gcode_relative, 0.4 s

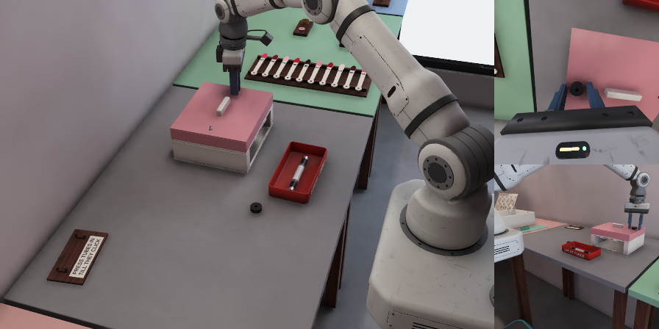R 635 -389 124, 0 0 -100, -25 97 0, 38. Base. Camera 119 924 992, 27 -73 -63, -94 -33 -2

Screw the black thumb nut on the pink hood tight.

G91 G1 X0.5 Y0.1 Z-0.3 A0.0 B0.0 C48.5 S37.9
